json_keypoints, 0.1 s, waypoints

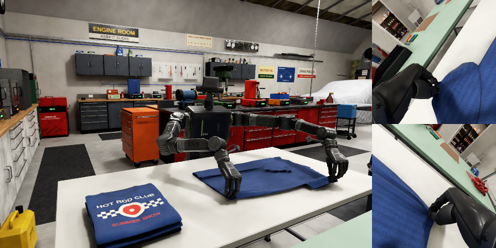R 689 -131 830, 3 0 -100, 98 19 3, 0, tips 15 37 125, 21 52 126, 6 52 126, -13 47 122, -28 49 109. L 710 393 856, 4 -2 -100, -96 29 -4, 0, tips 16 -40 125, 22 -55 126, 2 -49 125, -12 -47 122, -27 -49 109. Base. Camera 1537 -597 1287, -95 28 -16, 28 96 1
{"right": {"points": [686.1, -131.3, 949.9, 679.5, -132.6, 829.7, 699.2, -128.8, 830.2], "thumb": [15.4, 37.3, 125.1], "index": [20.8, 52.3, 126.2], "middle": [6.1, 52.4, 126.3], "ring": [-12.7, 47.0, 121.9], "little": [-28.1, 49.1, 109.3]}, "left": {"points": [705.5, 394.4, 975.6, 700.9, 395.4, 855.2, 720.0, 389.6, 856.1], "thumb": [15.6, -40.5, 125.3], "index": [22.0, -54.6, 126.5], "middle": [2.4, -49.1, 125.1], "ring": [-12.2, -47.3, 121.9], "little": [-27.2, -49.3, 109.5]}, "base": [0.0, 0.0, 0.000]}

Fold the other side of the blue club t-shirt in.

{"right": {"points": [668.1, -132.5, 974.8, 663.8, -133.2, 854.5, 683.4, -129.4, 855.4], "thumb": [20.0, 75.0, 106.0], "index": [18.9, 28.9, 115.1], "middle": [5.0, 40.8, 119.8], "ring": [-12.6, 47.4, 121.8], "little": [-28.0, 49.1, 109.3]}, "left": {"points": [653.6, 387.5, 1035.0, 656.2, 386.4, 914.5, 676.6, 382.8, 916.8], "thumb": [19.7, -78.2, 104.9], "index": [19.6, -32.3, 116.1], "middle": [5.0, -41.0, 120.5], "little": [-27.1, -49.3, 109.5]}, "base": [-0.4, -0.2, 0.000]}
